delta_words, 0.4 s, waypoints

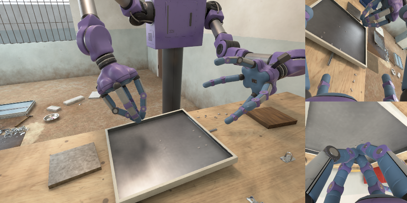R -58 276 463, 46 84 -30, 89 -41 21, 0, tips 0 -6 177, 15 0 181, 0 12 180, -15 0 181. L 232 220 505, -93 29 -24, -30 -96 0, 195, tips 0 110 179, 110 0 179, 0 -110 179, -110 0 179. Camera 374, -1 44 90, 100 3 0

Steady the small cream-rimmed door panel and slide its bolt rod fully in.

R right 22 down 30 near 20 tipnear 3 ccw 2 tipright 4t500496502i495500497m500498499r505500497 L right 14 down 3 near 10 ccw 6 tipleft 12m500500500
